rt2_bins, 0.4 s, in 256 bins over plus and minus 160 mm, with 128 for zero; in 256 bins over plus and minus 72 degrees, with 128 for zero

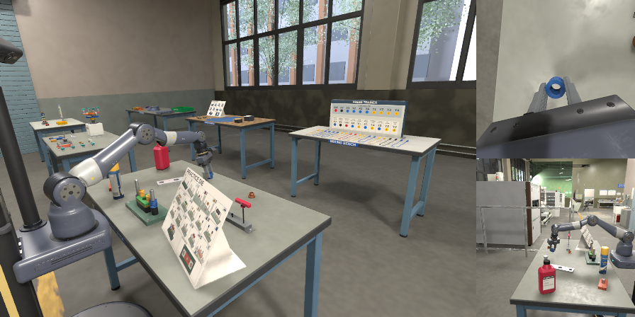R 743 47 83, 13 -21 -97, -87 -50 0, 33. Base. Camera -31 -1090 580, 63 72 -29, 75 -67 -4

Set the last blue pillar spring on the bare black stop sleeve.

0 62 142 153 128 128 128 197 128 128 128
